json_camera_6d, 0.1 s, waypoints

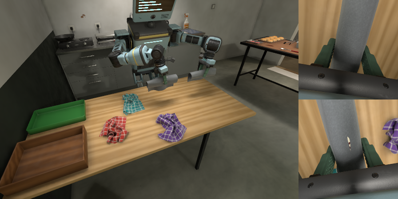R 99 -130 987, 23 75 62, 34 54 -77, 49. L 396 -193 1072, -17 83 53, -35 -55 76, 49. Base. Camera 681, -4 -81 -59
{"right": {"position": [0.099, -0.130, 0.987], "rotation": [0.910, -0.394, 0.130, 0.343, 0.538, -0.770], "gripper": 0.049}, "left": {"position": [0.396, -0.193, 1.072], "rotation": [-0.921, 0.060, -0.384, -0.352, -0.549, 0.758], "gripper": 0.049}, "base": [0.000, 0.000, 0.000]}

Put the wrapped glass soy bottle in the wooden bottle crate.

{"right": {"position": [0.099, -0.131, 0.987], "rotation": [0.909, -0.395, 0.135, 0.347, 0.536, -0.769], "gripper": 0.039}, "left": {"position": [0.395, -0.194, 1.072], "rotation": [-0.922, 0.060, -0.384, -0.351, -0.549, 0.759], "gripper": 0.039}, "base": [0.000, -0.003, 0.000]}
